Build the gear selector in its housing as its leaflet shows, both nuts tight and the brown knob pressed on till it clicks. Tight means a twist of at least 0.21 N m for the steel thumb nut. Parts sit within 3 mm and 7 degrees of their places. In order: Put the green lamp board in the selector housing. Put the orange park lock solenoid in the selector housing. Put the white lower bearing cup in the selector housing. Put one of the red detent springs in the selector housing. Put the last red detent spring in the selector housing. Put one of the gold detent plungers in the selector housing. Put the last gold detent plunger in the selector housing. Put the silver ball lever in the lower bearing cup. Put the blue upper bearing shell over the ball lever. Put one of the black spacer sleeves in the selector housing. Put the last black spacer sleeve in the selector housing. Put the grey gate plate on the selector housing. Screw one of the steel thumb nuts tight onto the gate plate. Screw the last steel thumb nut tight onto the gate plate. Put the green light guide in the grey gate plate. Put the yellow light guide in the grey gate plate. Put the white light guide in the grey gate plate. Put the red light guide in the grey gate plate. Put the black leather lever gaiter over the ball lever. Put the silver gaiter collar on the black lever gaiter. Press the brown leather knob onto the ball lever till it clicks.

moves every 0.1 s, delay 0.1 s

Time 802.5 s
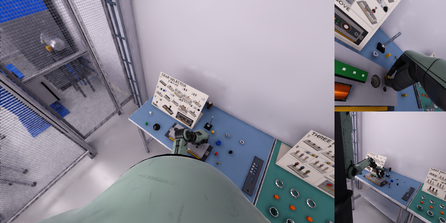C554 R555724345522596484583490555000t519544648i522572650m508554576r487552568e501665251

Rt501489500i499508500m500501504r500498505
Rt501488500i499508500m500500505r500497508
Rt501489500i500504500m500496507r500497508
Rt501491501m499498507r500499506
Rm499501505r500500504
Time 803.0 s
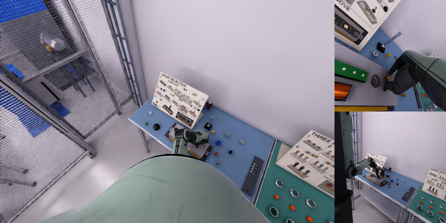C554 R555724345522596483583490555012t519535648i521579650m508554580r487549574e501665251

R500498500m500502504r500500503
R500492499m500500503
R504485502500498499500t500500501m500500502
R515480509500494499500t499504500m500500502
R525483513500489500500t499505500
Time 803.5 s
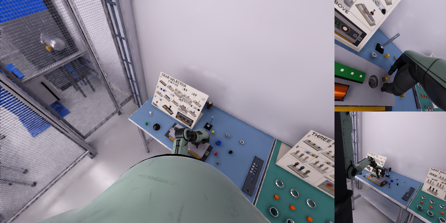C554 R556721345523596484582490556019t520528649i521579650m508552588r487548579e501665250

R531491510500483501500t500504500
R532497505500480500500t500503500
R529500498501480500500
R524501492501480500500
R521502488501481499500
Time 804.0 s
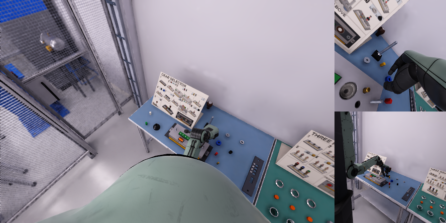C554 R570716350526596490564491576013t519534649i521579650m508553589r487548579e503665251

R518503486501483499500
R516503484500483500500
R515503482500483500500
R513503479500483500500
R510503476500484500500
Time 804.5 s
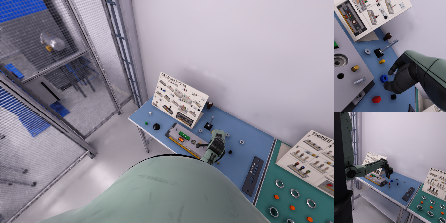C554 R582718342528596501531490595013t519534649i521579650m508553589r487548579e503665248

R508503473500483500500
R506504468500482500500
R503505464499481500500
R499506463499482500500
R496506463499485501500
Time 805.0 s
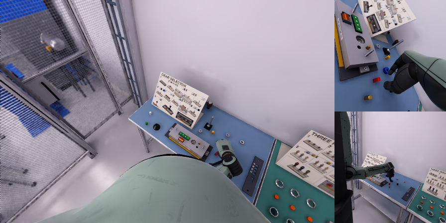C554 R586720326526596510498490599013t519534649i521579650m508553589r487548579e502665247

R495509471499490501500
R496512483
R497511493
R499506498499499500500
R500502500499499500500
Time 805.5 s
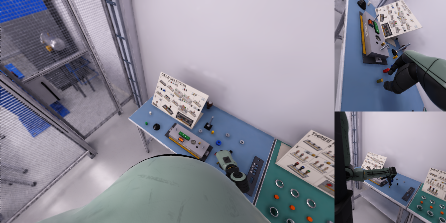C554 R584724314524596515482490598013t519534649i521579650m508553589r487548579e500665246

hold
R499500500
hold
hold
R501507501
R501513501500500501500
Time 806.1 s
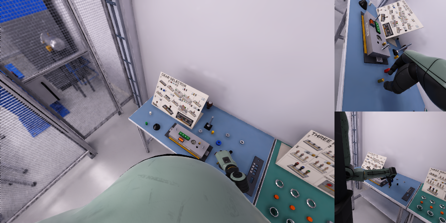C554 R583725314524596514482490598013t519534649i521579650m508553589r487548579e500665246

R501513501
R500510500
R499509500
R500508500
R500505500
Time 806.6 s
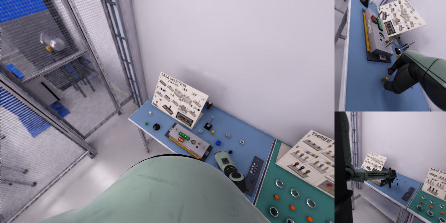C554 R583731314523596514482490598013t519534649i521579650m508553589r487548579e502665246

R500502500
R500501500
R500501500
hold
hold
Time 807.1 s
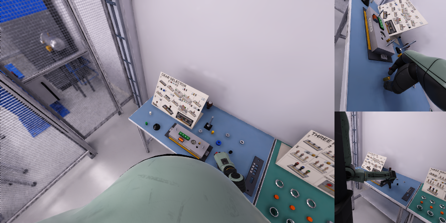C554 R584733314523596514482490598013t519534649i521579650m508553589r487548579e502665246

hold
Rt500504500i499499501
Rt500506500i500497501
hold
Rt500505500i501494500
Rt500505500i501493500
Rt500505500i500493500
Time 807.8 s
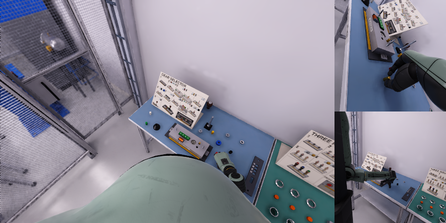C554 R584733314523596514482490598004t520541649i521575651m508553589r487548579e502665246

Rt500505500i500493500
Rt500503499i500496499
Rt501508497i502492497m500500498r500500498
Rt501513495i502488495m500500496r500500496
Rt501514495i502487495
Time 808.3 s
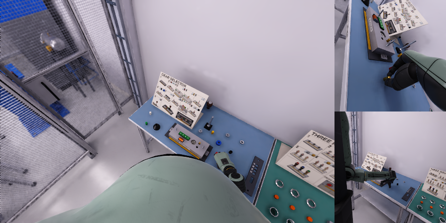C554 R584733314523596514482490598000t519543649i522570650m508553588r487548578e502665246

Rm500500496r500500496
R500496500m500500496r500500497
R500488500t502513496m500500496r500500497
R497477499m500500496r500501497
R492466497500499500500
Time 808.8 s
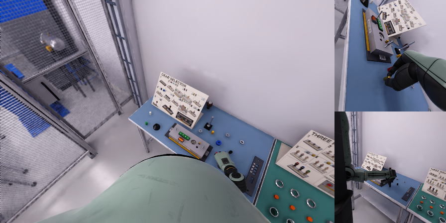C554 R583729314523596514482490598000t519544649i522569650m508553582r487549573e501665246

R481463498500494500500m500500496r500501497
R466467501500488500500
R456477508500483500500m500500497r500501497
R452487519500480501500
R455495530500478501500
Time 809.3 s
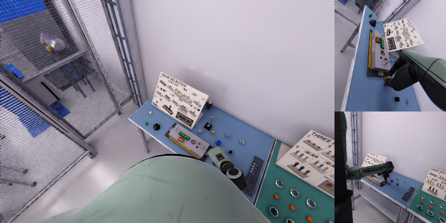C554 R567713316521596518463491592000t519544649i522569650m508553577r487550569e494665243

R461501538500478501500m500501499r500501499
R471506541500481501500
R482511539500484501500
R491515530501489502500
R497518517501494502500
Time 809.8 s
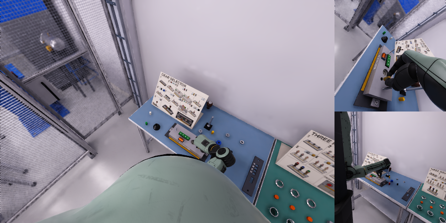C554 R551715334514596523435492576000t519544649i522569650m508554576r487551567e501665246

R499515506
R500507501501500500500
R500502500
R500501500
hold
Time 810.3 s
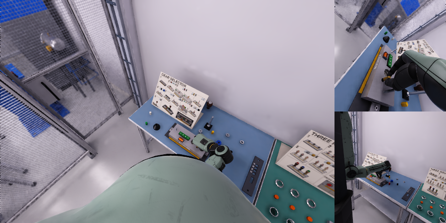C554 R551721339512596524432490572000t519544649i522569650m508554576r487551567e504665249

hold
hold
hold
R500501500
R500503500501500499500
R501504501
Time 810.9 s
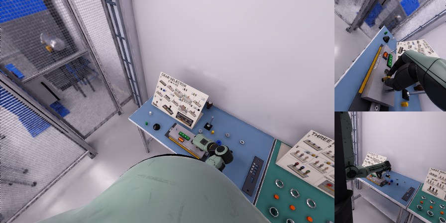C554 R551721339512596524432490572000t519544649i522569650m508554576r487551567e504665249

R501505500
R500505500
R500505500
R500504500
R500504500
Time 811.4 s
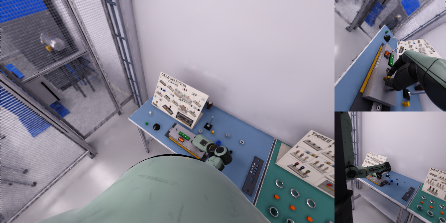C554 R551724339513596525432490572000t519544649i522569650m508554576r487551567e504665249

R500503500
hold
hold
Rt501507498i501494498
Rt501500500i500499500
Rt500499500i500501500
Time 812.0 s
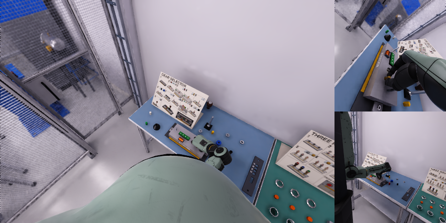C554 R551725339513596525432490572000t519544648i521570650m508554576r487551567e504665249

hold
Rt500498500i500500499
Rt500498500i500500499
Rt500493500i499504499m500500501r500500501
R500501500t501488500i499509500m500501504r500498506
